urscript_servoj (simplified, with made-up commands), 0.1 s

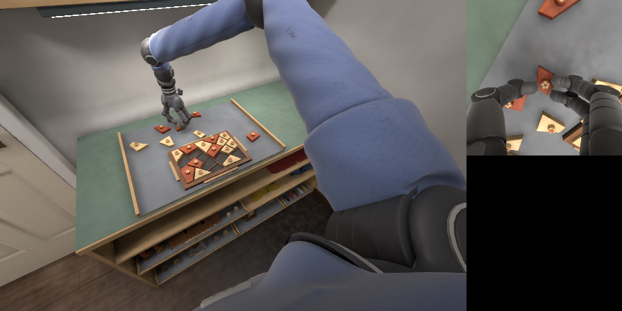R joints 109 22 -127 78 -64 23 -69, 921 -188 868, 1 -1 -100, -82 -57 0, 20, tips 0 -22 159, 15 21 160, -15 21 160. Torso joints 618. Base. Camera 127 -46 1434, 59 -35 -73, -51 -86 0
servoj([1.9110, 0.3852, -2.2229, 1.3694, -1.1210, 0.3936, -1.2012])
rq_move(221)
set_thumb([0.000, -0.022, 0.159])
set_index([0.015, 0.021, 0.160])
set_middle([-0.015, 0.021, 0.160])
set_torso([0.618])
set_base([0.000, 0.000, 0.0000])

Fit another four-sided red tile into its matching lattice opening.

servoj([1.9017, 0.3858, -2.2232, 1.3685, -1.1143, 0.3844, -1.1995])
rq_move(231)
set_thumb([0.000, -0.019, 0.159])
set_index([0.015, 0.016, 0.160])
set_middle([-0.015, 0.016, 0.160])
set_base([0.000, 0.000, 0.0002])
